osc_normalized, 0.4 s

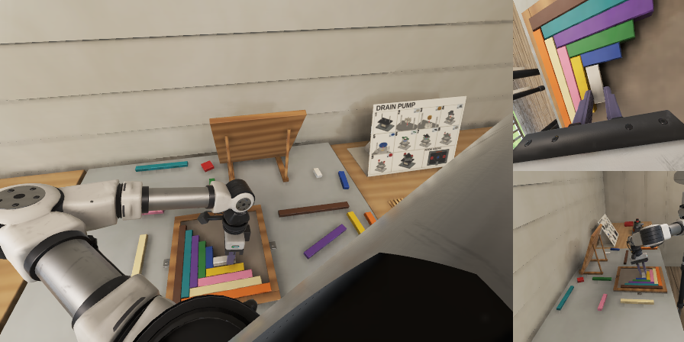R 476 -110 36, -16 30 -94, 88 -39 -27, 21. Base. Camera 236 -44 658, 57 -38 -73, -56 -83 0

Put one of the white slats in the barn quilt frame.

[-0.002, 0.001, -0.011, -0.001, -0.001, -0.007, 0.35, 0.000, 0.000, 0.000]
